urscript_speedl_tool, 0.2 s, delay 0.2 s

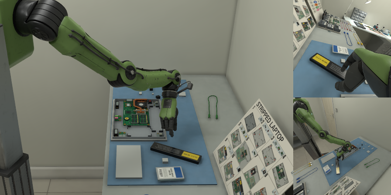R 143 897 1300, 19 98 -9, -32 -3 -95, 20, tips 15 22 125, 15 71 125, 6 43 74, -10 40 66. Base. Camera 978, 2 49 87, 100 -4 0

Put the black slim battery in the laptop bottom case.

speedl(in_tool([-0.002, -0.002, -0.005, 0.03, -0.01, 0.00]), a=5)
rq_move(202)
set_thumb([0.000, 0.000, 0.000])
set_index([0.000, 0.000, 0.000])
set_middle([0.000, 0.000, 0.000])
set_ring([0.000, 0.000, 0.000])
set_base([-0.009, 0.000, -0.12])
